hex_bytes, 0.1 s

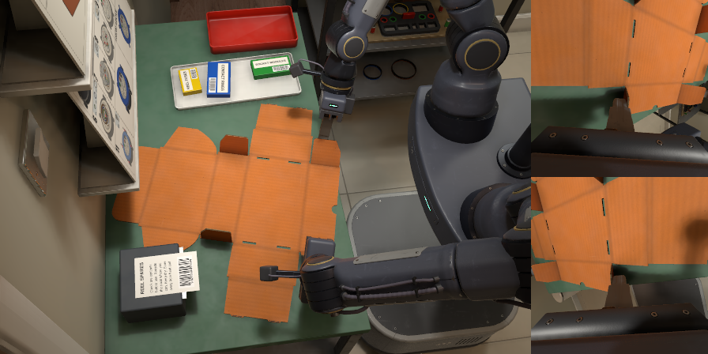R 152 994 669, -14 87 -48, 12 49 86, 0. L 114 994 388, 0 87 50, 11 -50 86, 0. Base. Camera 1035, 2 87 50, 100 -3 0

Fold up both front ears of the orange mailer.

7F57B383A800800800FFF7FD848837800800800FFF800800800
